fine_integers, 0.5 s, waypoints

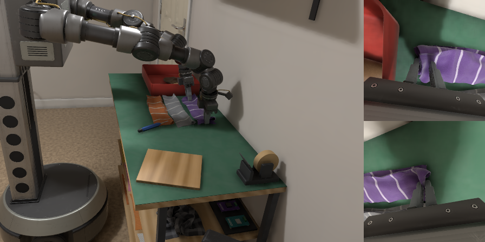R 722 -259 20, 8 20 -98, 7 -98 -19, 6. L 703 7 16, 20 -12 -97, 2 -99 12, 23. Base. Camera 327 -1428 608, 21 87 -44, 98 -20 8
72156,-25881,1970,-29399,-886,-1260,625,70302,740,1614,30062,484,2964,2314,0,0,0

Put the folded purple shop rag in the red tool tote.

72205,-25919,1883,-29406,-883,-1245,593,70395,170,1494,29523,385,2922,1191,11,0,2
